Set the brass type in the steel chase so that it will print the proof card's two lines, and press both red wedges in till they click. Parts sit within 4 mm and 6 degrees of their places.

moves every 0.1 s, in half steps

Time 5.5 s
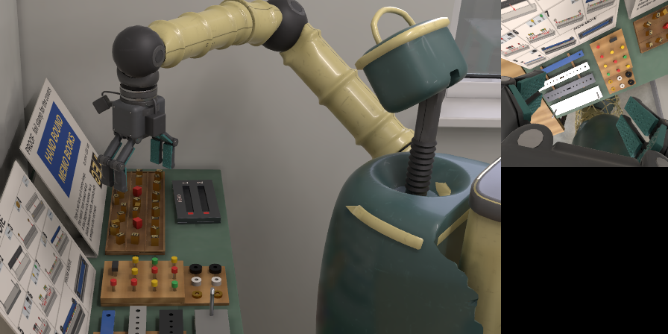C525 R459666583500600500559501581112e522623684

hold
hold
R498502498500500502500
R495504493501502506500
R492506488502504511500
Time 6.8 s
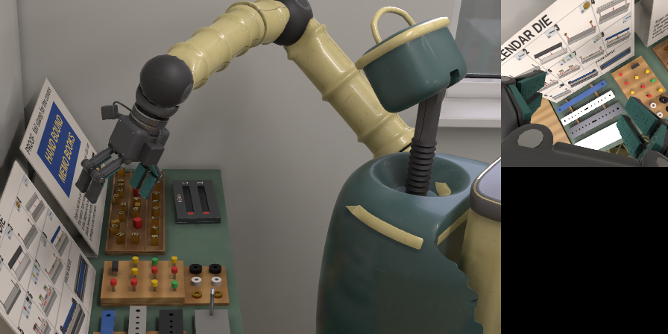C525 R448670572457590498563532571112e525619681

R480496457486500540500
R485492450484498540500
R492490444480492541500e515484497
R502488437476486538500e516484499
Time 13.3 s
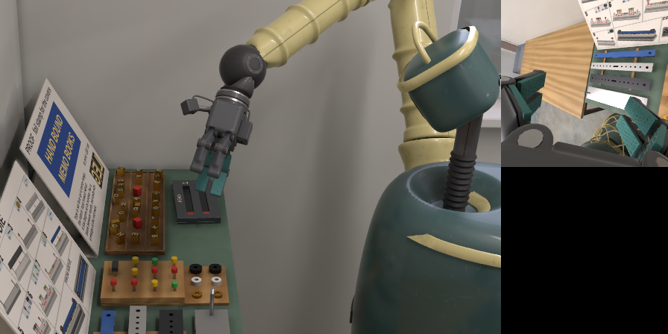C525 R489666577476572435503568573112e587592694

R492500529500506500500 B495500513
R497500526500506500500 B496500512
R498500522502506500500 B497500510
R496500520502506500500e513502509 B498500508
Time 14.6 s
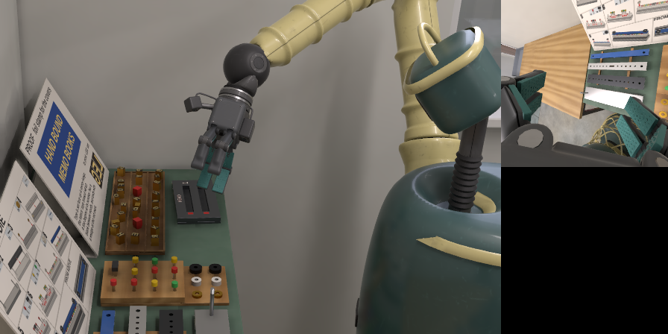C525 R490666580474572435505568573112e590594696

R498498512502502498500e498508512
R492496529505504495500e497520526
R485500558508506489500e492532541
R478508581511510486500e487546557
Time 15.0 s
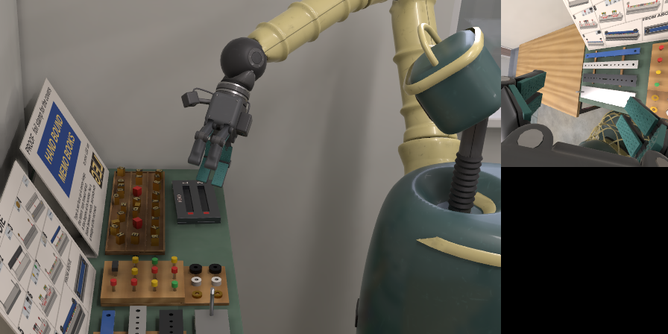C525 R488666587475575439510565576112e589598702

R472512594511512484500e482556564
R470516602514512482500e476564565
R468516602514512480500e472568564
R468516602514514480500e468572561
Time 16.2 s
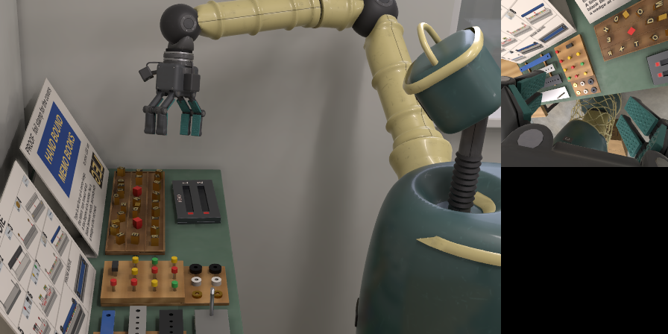C525 R468677655499592462554532577112e577626726

R466522604508512477500e470506496
R466522605506512477500e467506494
R466522604506514477500e463506493
R466522605504514478500e458502488
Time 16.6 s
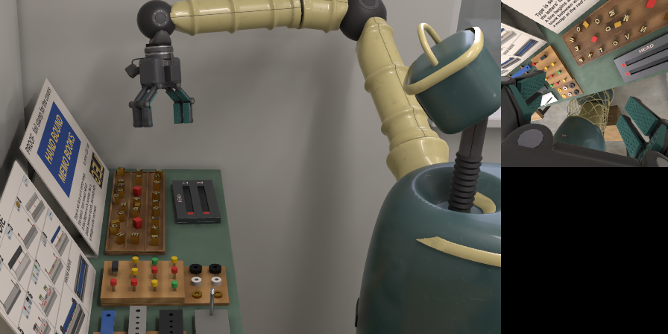C525 R460682678512593465566519572112e570628726

R466524605504512478500e453498481
R466524604504512478500
R465522599502512478500
R468522592502510480500
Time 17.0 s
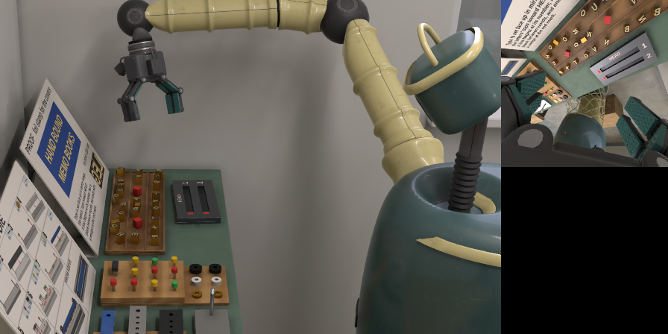C525 R453687702524590464575506566112e559630722

R477518567501508486500
R487512538501506492500
R495506515503502496500e486510501
Re495506503
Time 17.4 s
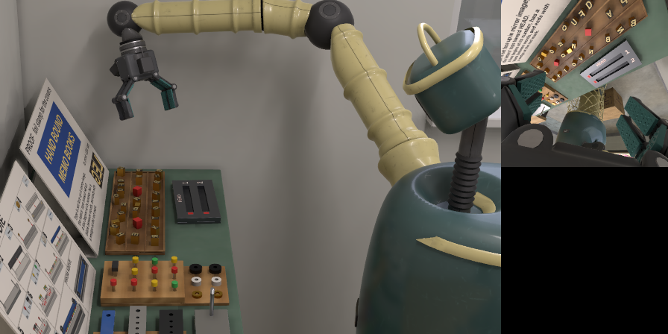C525 R450690712529588463578500562112e552633721

hold
hold
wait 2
R500498498
R501498496
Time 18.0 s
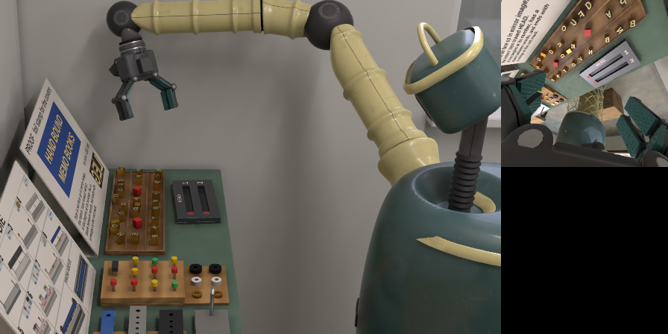C525 R450690712529588464578500562112e552633721

hold
hold
hold
Re496488491
Re493470474
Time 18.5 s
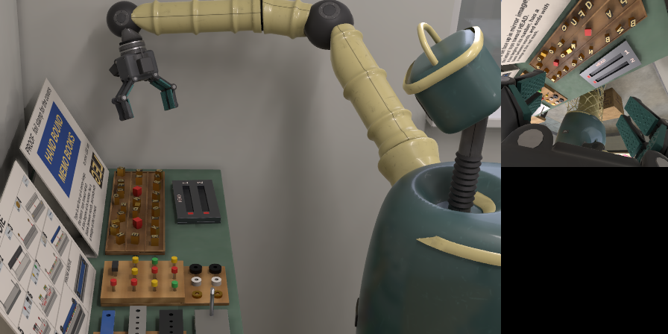C525 R450690712529588463578500562112e552632720

Re491456462
Re488452455
R500496500e486454455
Re485456452
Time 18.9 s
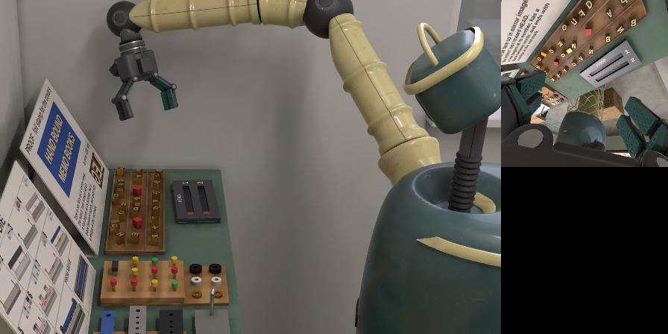C525 R450690712529588463578500562112e550622711

Re481458448
Re480460445
Re478462445
Re476466443
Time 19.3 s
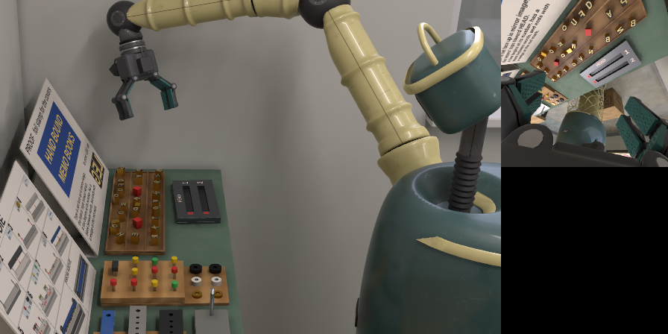C525 R450690712529588463578500562112e546613700

Re475470440
R500496498e471472439
Re469476439
Re467480439
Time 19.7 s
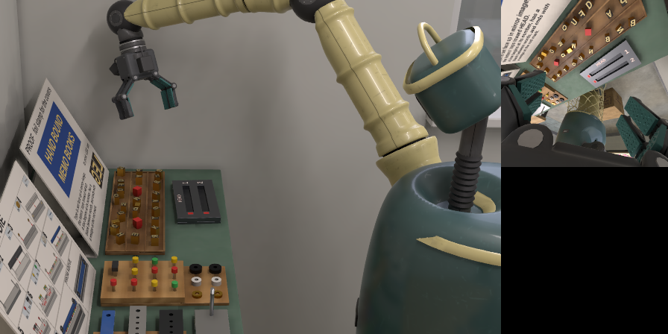C525 R450690712529588463578500562112e540608687

R500500500e465484436
Re466488441
R500498498
hold
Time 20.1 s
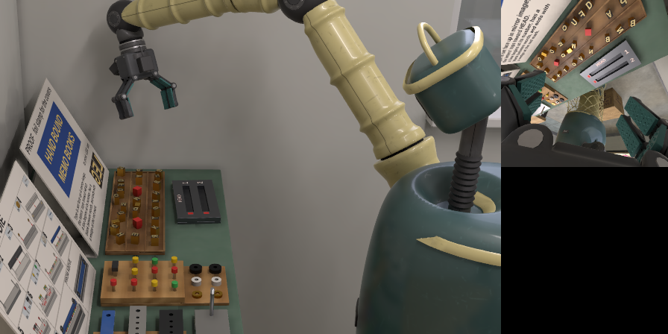C525 R449690711529588463578500562112e534605676

Re497500495
hold
hold
R499498486500498500460
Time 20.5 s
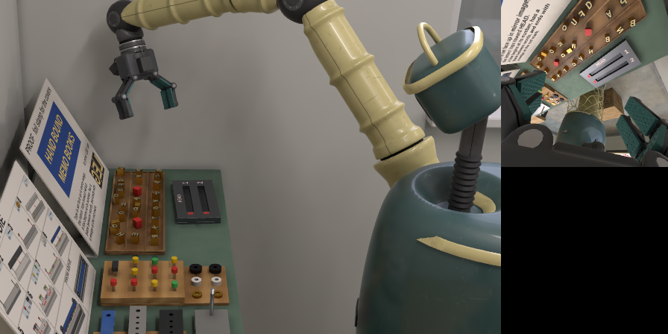C525 R450690711530588463578500563112e533605675

R497502471502498502460
R493522442504496503460
R491542417504494503460
R488558404504492503460
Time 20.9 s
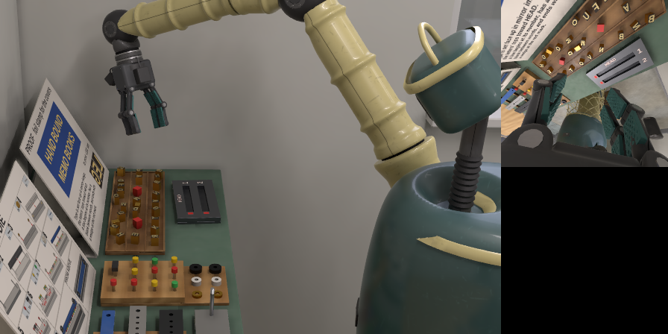C525 R448695700529589466576500565056e533602669

R488564400505490505464
R488568400505490505500
R487570396505492505500
R487572398505492505500
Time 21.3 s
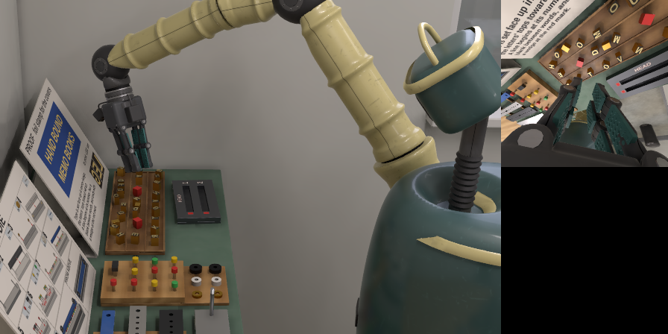C525 R446710678529591471571499570020e529601658

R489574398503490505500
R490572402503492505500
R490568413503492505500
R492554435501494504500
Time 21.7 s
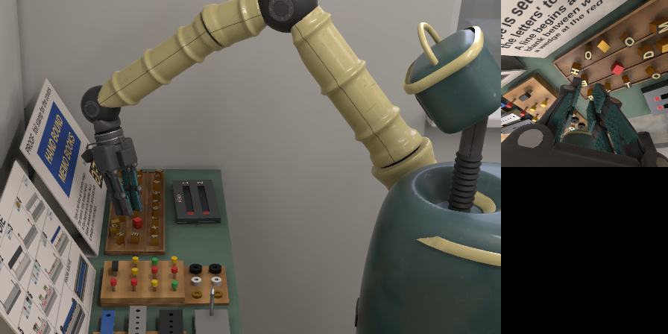C525 R443726657528593476566499575020e522602647

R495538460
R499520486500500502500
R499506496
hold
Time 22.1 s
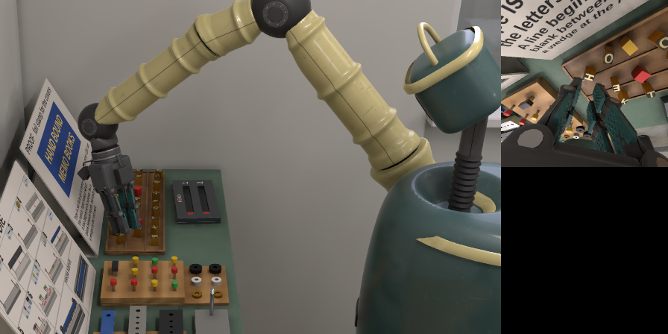C525 R443732651527593477565500576020e520604645

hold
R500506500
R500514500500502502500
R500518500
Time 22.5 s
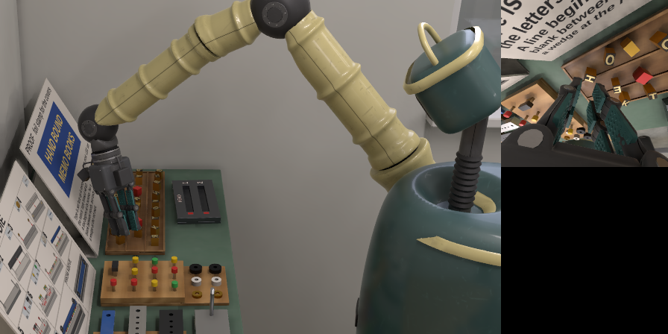C525 R442733651527593476566500575020e519604645

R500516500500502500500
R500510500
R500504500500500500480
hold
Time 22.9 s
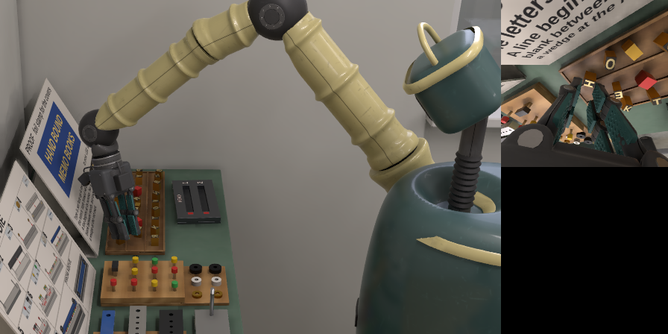C525 R442736651526593476566501575016e518605646

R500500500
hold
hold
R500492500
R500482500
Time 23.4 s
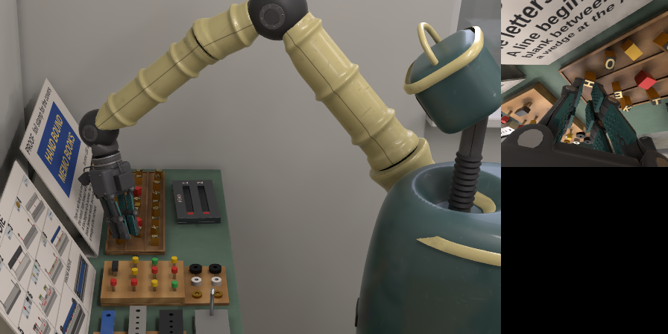C525 R442735651526593476566501575016e519605646

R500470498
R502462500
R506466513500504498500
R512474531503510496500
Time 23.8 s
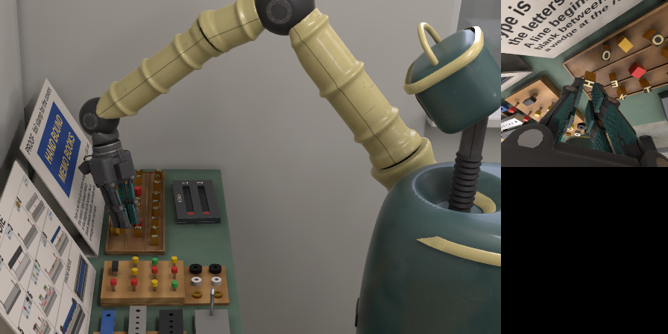C525 R443728653526593476568500573016e523602646

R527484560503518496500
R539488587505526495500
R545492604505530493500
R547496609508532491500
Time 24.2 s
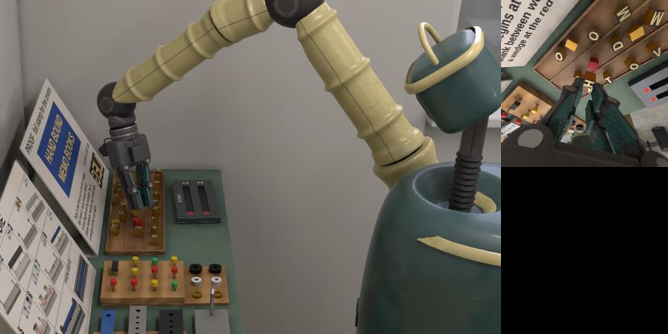C525 R450726670525593474579495561016e526600651

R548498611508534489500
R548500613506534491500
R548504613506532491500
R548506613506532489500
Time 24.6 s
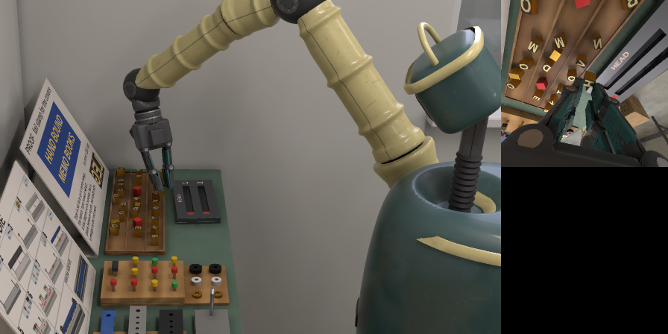C525 R461726695525592471592487538016e529601661

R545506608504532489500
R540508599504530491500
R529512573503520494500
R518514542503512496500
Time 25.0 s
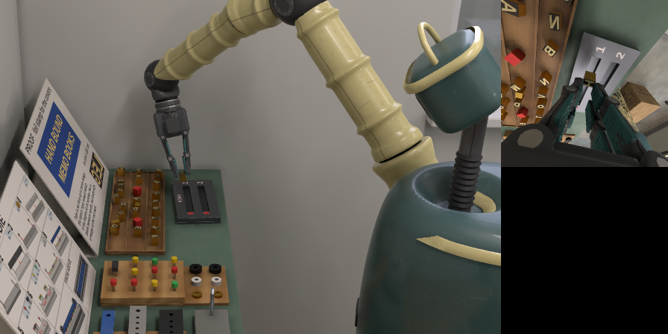C525 R469728716524591467596481518016e530605670

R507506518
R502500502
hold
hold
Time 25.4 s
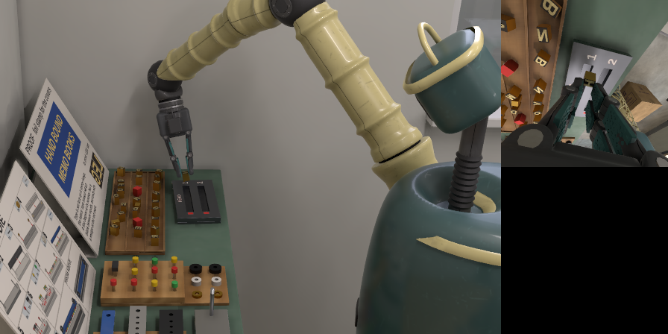C525 R470729718524592468597480515016e529606671

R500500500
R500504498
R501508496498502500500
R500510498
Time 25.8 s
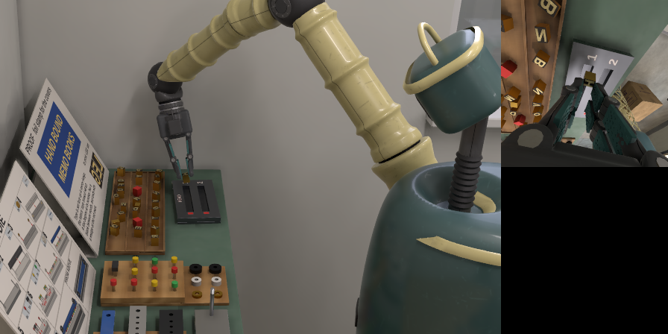C525 R470731718524591467597480515016e529606672

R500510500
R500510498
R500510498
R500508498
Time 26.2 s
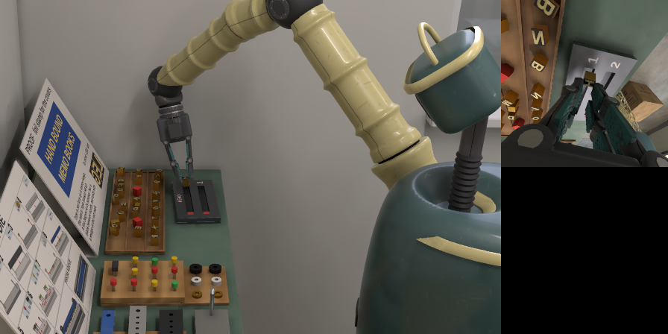C525 R470733718524591467597480515016e528607673

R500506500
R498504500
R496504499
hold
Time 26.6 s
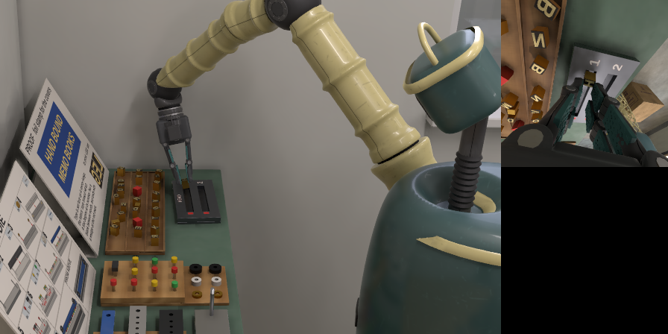C525 R470734718524591467597480515016e527608673

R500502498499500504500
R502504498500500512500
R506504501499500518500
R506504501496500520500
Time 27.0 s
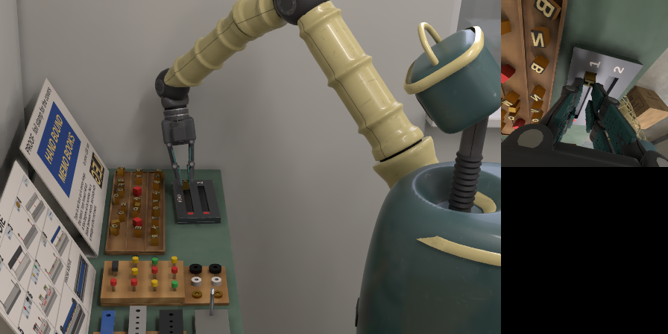C525 R471735718516593466598489515016e532606675

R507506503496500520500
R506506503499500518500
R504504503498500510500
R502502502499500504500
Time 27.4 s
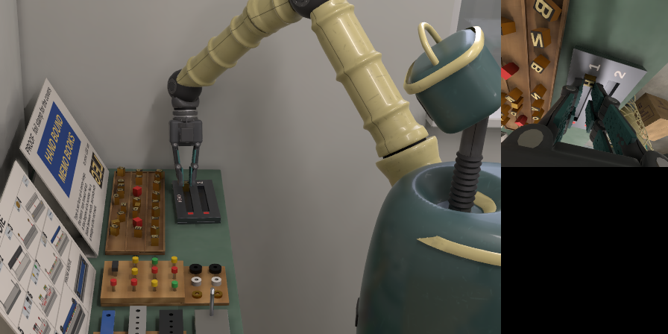C525 R472736719506593464599499515016e539604681

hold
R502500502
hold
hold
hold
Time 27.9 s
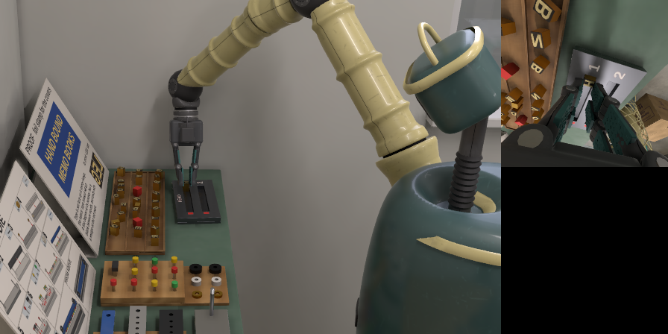C525 R472736719505593464599500515016e540604682

R500500500500500500510
R500500500500500500508
hold
hold
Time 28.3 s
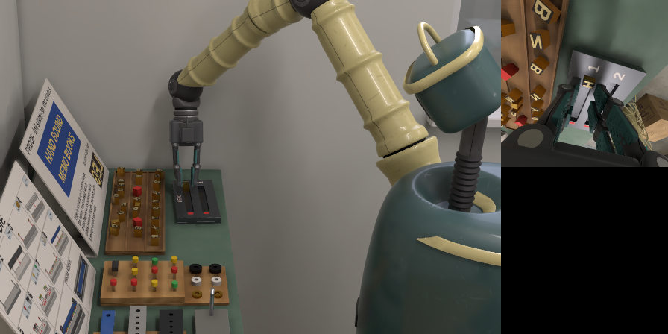C525 R472737719505593464599500515024e540604682

hold
R502494500
R500488500
R500482498
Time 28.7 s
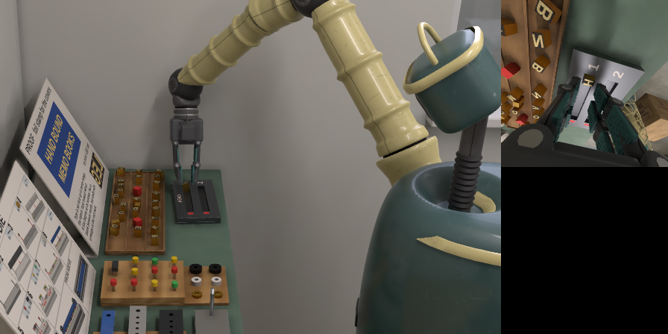C525 R472734719505593464599500515024e540603681

R500478498500498500500
R498478500500488500500
R493482503500472500500
R489486504498448500500
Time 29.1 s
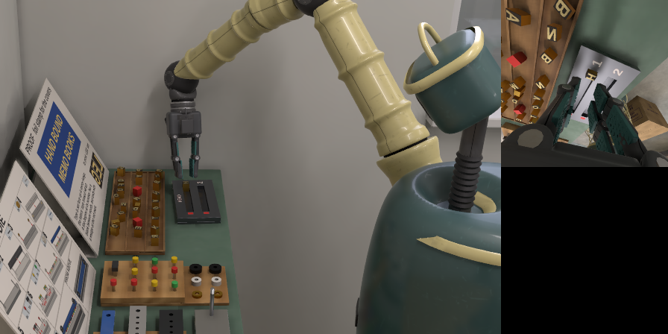C525 R471731720511593465595500530024e541603681

R482490507496426497500
R478492510496412497500
R475494512498406498500
R475494514499404496500
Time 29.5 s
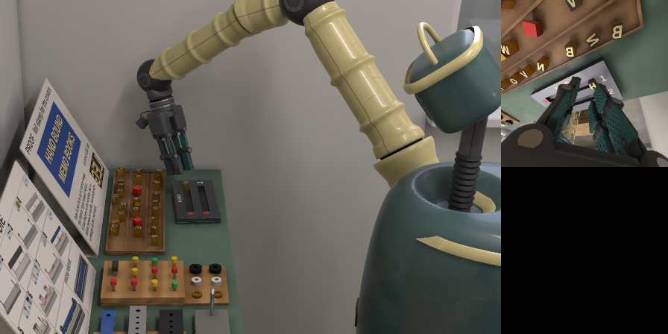C525 R466729722532592478555501583024e535608684

R473496515499404496500
R470498517499404496500
R468498516501404496500
R467498514501404496500
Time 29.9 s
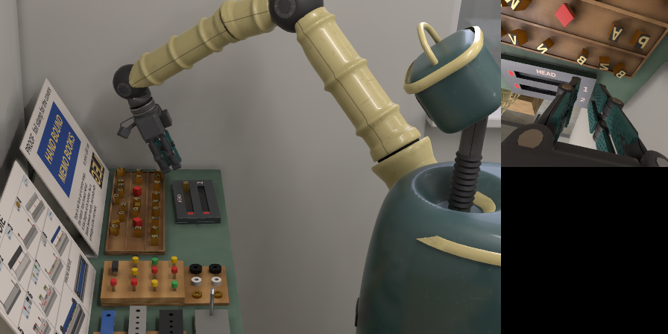C525 R460729726541591505485501599024e530612682

R463500513503404496500
R461502513502404498500
R461502513502404498500
R459502513504402499500e523486506
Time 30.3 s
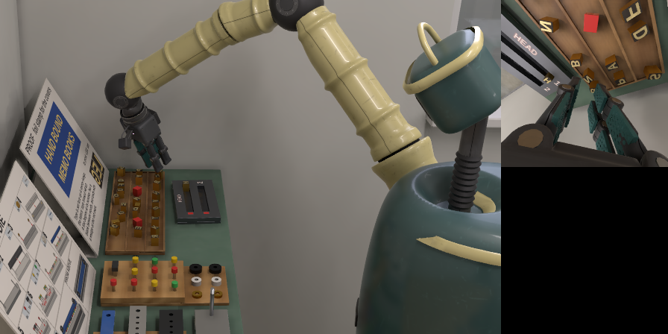C525 R451729730529590533423501564024e530611681

R458504508504404499500e530486516
R460504507504408501500e535488521
R462506505502416500500e536490525
R473508501502438500500e528496524
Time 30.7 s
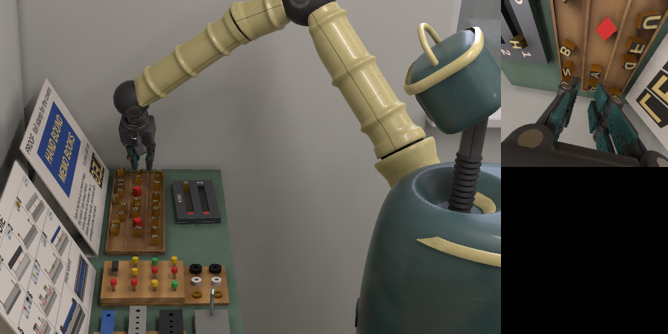C525 R442730731503589546400501503024e536609685

R484508499502462502500
R494506499500482502500
R498500500500494502500
R500500498
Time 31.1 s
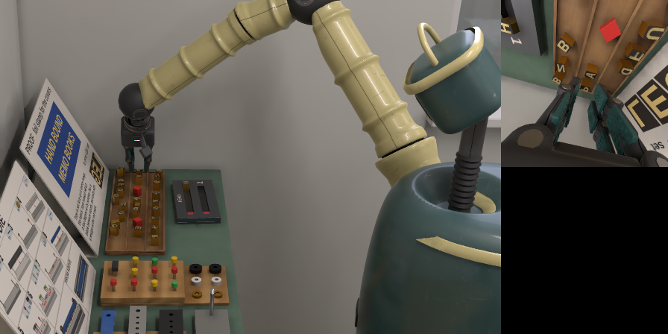C525 R440731731496588546400500491024e538609687

hold
hold
hold
R500508500
R500516500
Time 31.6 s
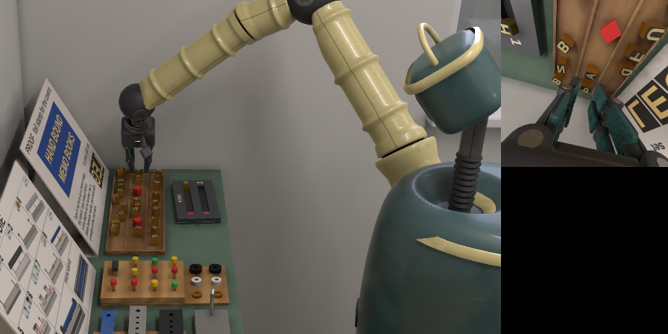C525 R441732731496589546400500491024e538609687

R500520500
R500518500
R500510498
R500504498500502500476
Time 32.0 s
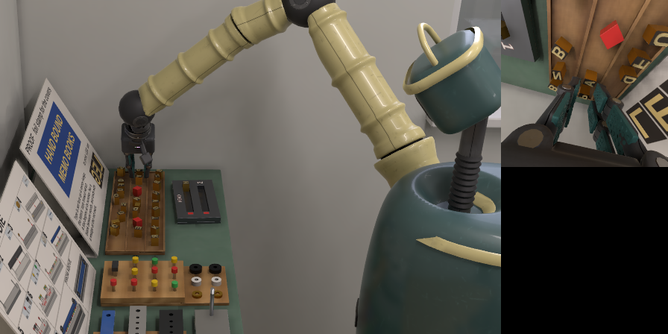C525 R441736731496589546400500491024e536610687

hold
R500500500
hold
hold
R500492498
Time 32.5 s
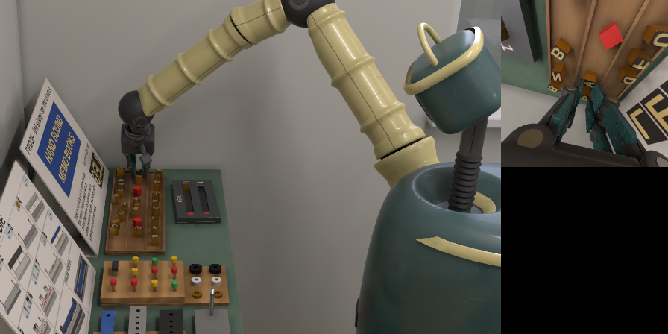C525 R441736731496589546400500492016e536611687

R500482498
R500468500
R500462500
R507468497500512502500
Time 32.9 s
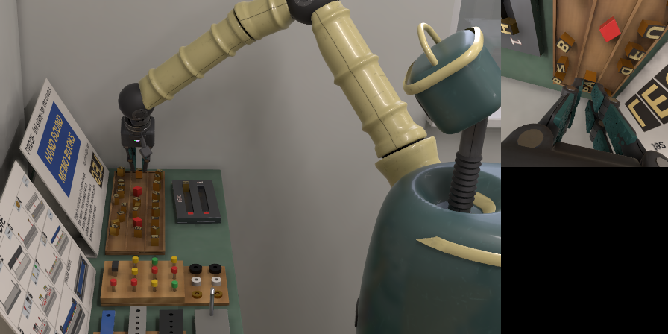C525 R441730731496589546400500492016e539608687

R513478496500528502500
R524484492502552502500e483494472
R535488488501574504500
R540492483503588505500
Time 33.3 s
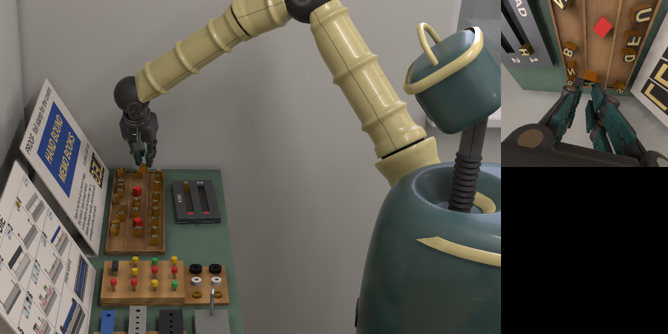C525 R446727730510589545404497528016e536606681

R542492482503596505500
R541496479503596505500e467510471
R541498479506598503500e471512482
R539500477506598501500e472514487
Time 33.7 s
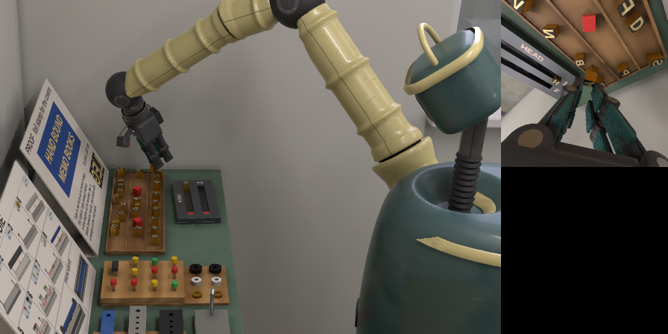C525 R455726726536588530448492585016e529608674

R535500476504596501500
R533500478506598501500
R531502477506598499500
R529504477504598499500
